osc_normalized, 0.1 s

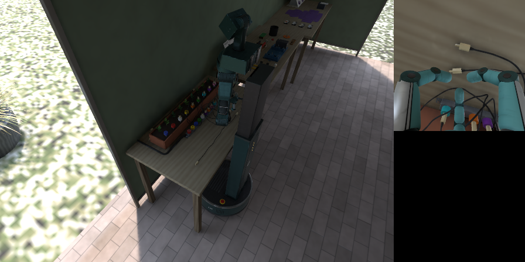R 147 -301 880, 3 -10 -99, 25 96 -9, 33, tips 0 -25 136, 21 12 136, -21 12 136. Base. Camera -397 1081 2154, 37 -57 -73, -85 -53 -1

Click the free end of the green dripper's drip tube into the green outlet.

[-0.024, -0.008, 0.006, 0.008, -0.012, -0.111, 0.55, 0.000, 0.000, 0.000, 0.000, 0.000, 0.000, 0.000, 0.000, 0.000, 0.000, 0.000, 0.000]
